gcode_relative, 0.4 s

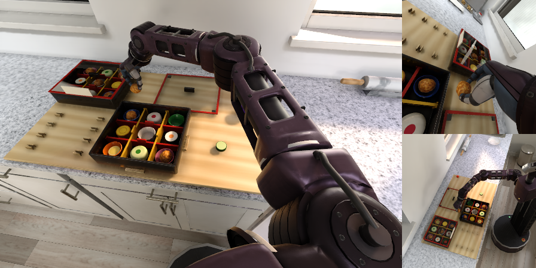R 684 -117 1033, 0 0 -100, 88 48 0, 16, tips 12 20 104, 13 58 105, 6 38 54, -9 34 49, -18 34 45. Base. Camera 117 -41 1420, 53 -32 -79, -52 -85 0

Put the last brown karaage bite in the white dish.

G91 G1 X-85.1 Y19.3 Z9.5 A-0.5 B0.0 C0.0 S0.4
M100 (little) -0.5 1.0 -0.9
